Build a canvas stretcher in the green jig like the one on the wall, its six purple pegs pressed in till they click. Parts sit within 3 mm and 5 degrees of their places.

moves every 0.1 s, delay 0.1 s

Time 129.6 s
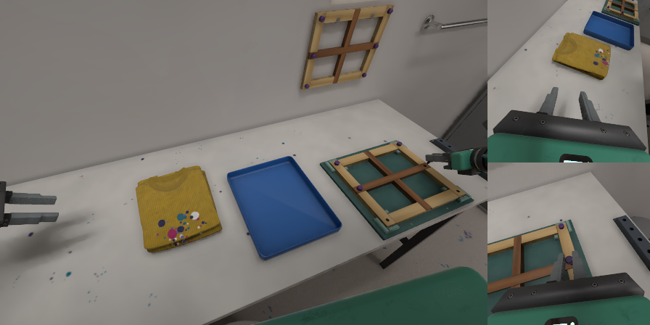C546 R653628376485567573598499521014e660561248 L393609318561568542556500417043e339562205

hold
R501501500
R502503501
R501504501
R500504500
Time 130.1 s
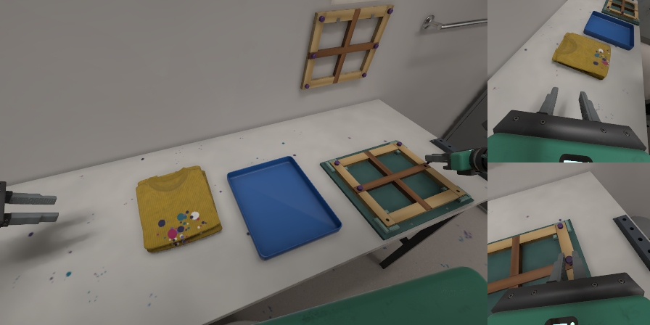C546 R654629376485567573598499521014e660561249 L393609318561568542556500417043e339562205

R500505499
R500506499
R500508499
R500509499
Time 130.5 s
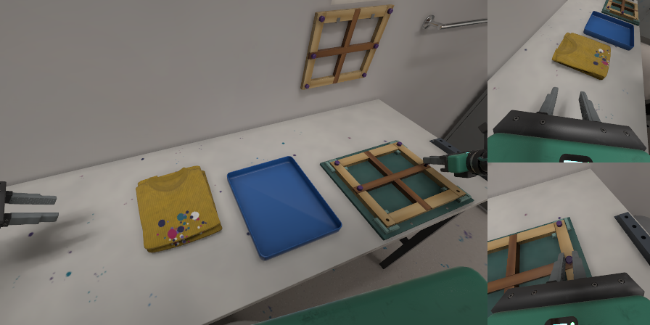C546 R654632377485567573598499521014e660561250 L393609318561568542556500417043e339562205

R500511499500500500500
R500512499
R500513499
R500515500
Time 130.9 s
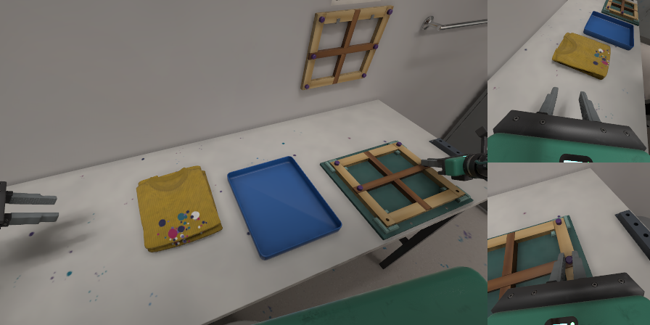C546 R654634377486566574598498521014e660561251 L394609318561568542556500417043e339562206

R500513500
R500510499
R500505499
R500501499e500501500
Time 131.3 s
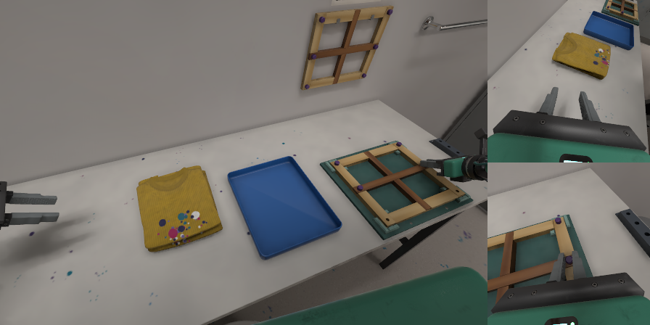C546 R655635377486565574598498520014e660561252 L394609319561568542556500417043e339562206

R500499499e500502500
Re500501501
hold
hold
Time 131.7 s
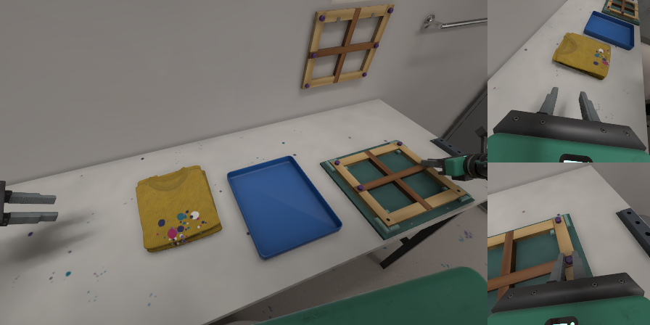C546 R654634376485567573598499521014e659561251 L393608318561568542556500417043e339562205

R500498500500500500511
hold
R500498499
hold
hold
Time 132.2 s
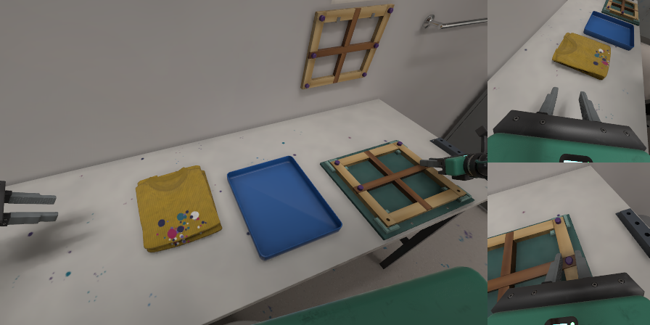C546 R654634376485567573598499521025e659561251 L393608318561568542556500417043e339562205

R499499499
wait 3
R505487499
R513476500
R527477500
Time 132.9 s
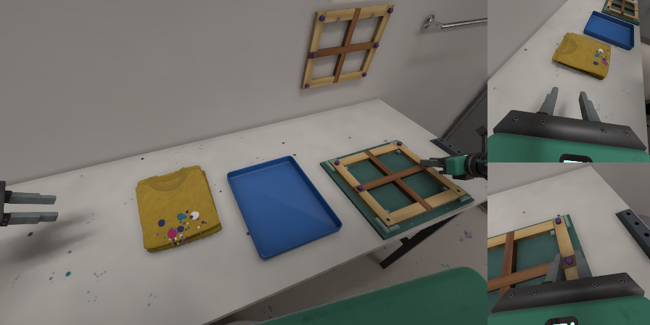C546 R655632376485567573598499521025e659561250 L393608318561568542556500417043e339562205

R540484501499500500500
R548491502498500500500e499508508
R550496502
R552497502499500499500
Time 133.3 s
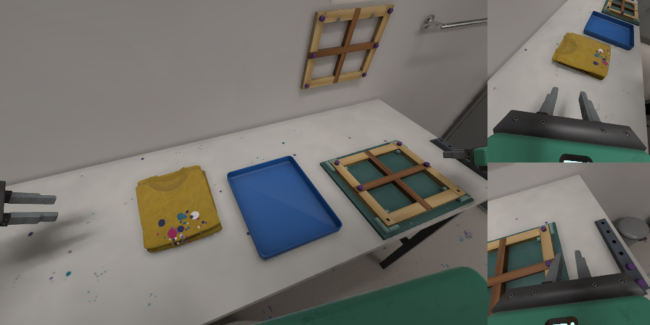C546 R671625377485568572598499521025e659563250 L393608318561568542556500417043e339562205

R551499501498500499500
R546500501498500499500
R540503501
R527507501
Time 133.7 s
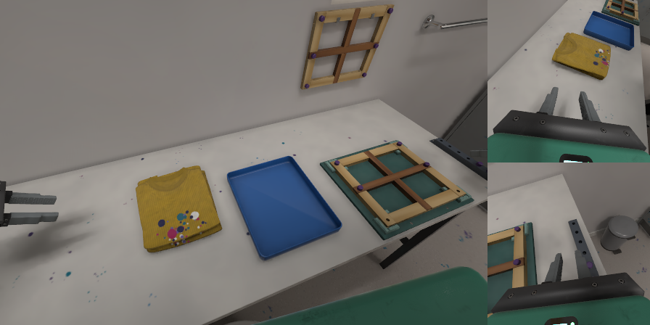C546 R693625378485570570598499521025e659563260 L393609318561568542556500417043e338562205

R515510500
R506509499
R502506499
R499503499500500500500
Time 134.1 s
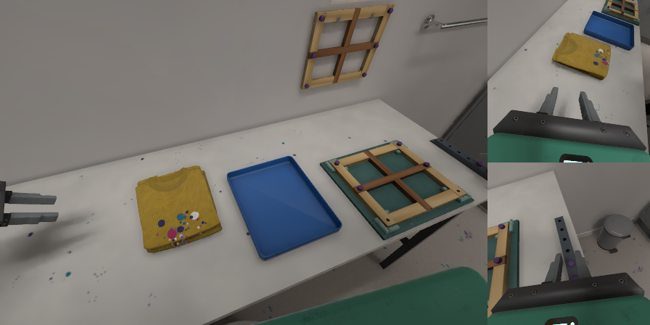C546 R701629378486570570598499521025e657561268 L393609318561568542556500417043e338562205

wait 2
R500498499
hold
R499499499
R500505498
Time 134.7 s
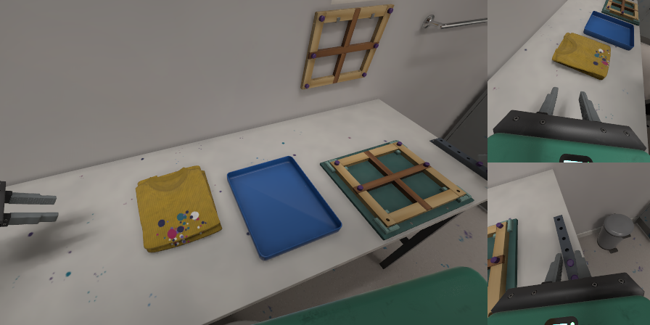C546 R701630378486571569598499521025e657561269 L393608318561568542556500417043e338562205

R500511498499500500500
R500511498
R500508499
hold
